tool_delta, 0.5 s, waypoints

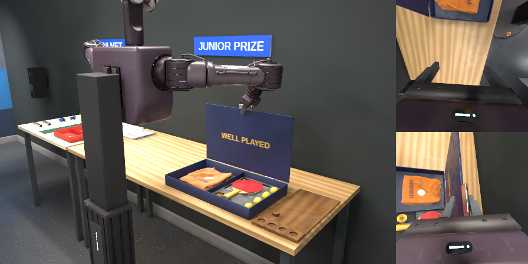R 231 325 1584, -20 76 62, 64 -38 67, 32. L -214 358 1682, 9 99 10, -68 14 -72, 110. Base. Camera 1500, 0 27 96, 100 1 0

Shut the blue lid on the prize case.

R509454487494501496499 L500500500500500500500 B500500500
